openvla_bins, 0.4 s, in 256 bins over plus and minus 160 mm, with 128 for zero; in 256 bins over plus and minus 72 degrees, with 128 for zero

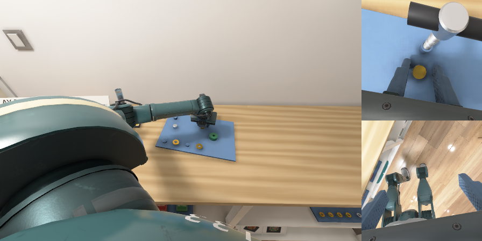R 377 107 121, 0 74 67, 69 48 -53, 110. L 115 19 763, 12 36 92, 97 16 -19, 35. Base. Head 46 42. Camera 556, 0 -74 -67

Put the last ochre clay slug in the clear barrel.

128 128 128 128 128 128 255 128 129 129 128 128 128 29 128 128 128 128 128
